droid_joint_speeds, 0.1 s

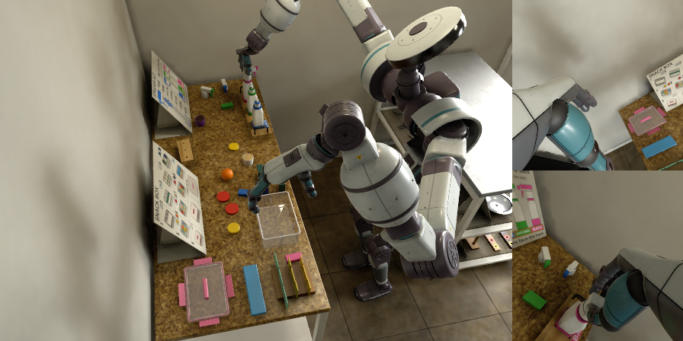R joints -3 137 -27 106 -100 39 -62, 536 -746 219, -1 0 -100, 17 -99 0, 21, tips 22 35 153, 35 75 155, 9 77 155. L joints 109 58 -34 96 71 -112 24, 664 447 634, 0 0 -100, -100 0 0, 119, tips 21 14 152, 30 -130 154, 6 -130 154. Torso joints 493. Base. Camera 839 1047 1398, -12 -67 -73, -98 21 -3

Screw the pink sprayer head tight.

[0.02, -0.23, 0.30, -0.12, 0.35, 0.76, 0.21, 0.85, -0.001, 0.030, 0.002, 0.002, -0.017, 0.008, 0.000, 0.028, 0.001, 0.00, -0.01, -0.01, 0.01, 0.00, -0.01, 0.01, 0.00, 0.000, 0.000, 0.000, 0.000, 0.000, 0.000, 0.000, 0.000, 0.000, 0.002, 0.000, 0.000, 0.00]
